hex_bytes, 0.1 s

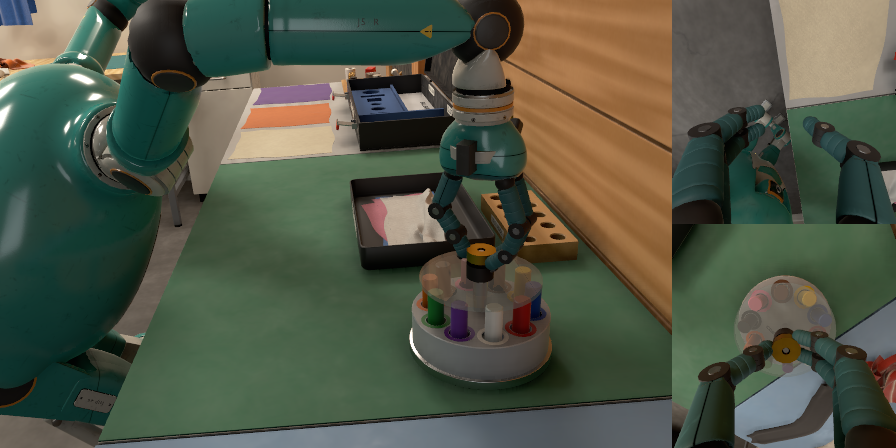R 137 307 604, 1 100 0, 81 -1 -59, 20, tips 0 -19 144, 12 17 146, -12 19 146. L -304 201 1451, 1 100 1, 99 0 -17, 42, tips 0 30 146, 12 -29 147, -12 -29 146. Base. Camera 433, -3 40 92, 100 7 0

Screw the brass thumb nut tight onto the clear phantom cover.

80380180E7FA80583CF57800800800800800800800800800800800800800800800AAB800800800800800800800800800800800800
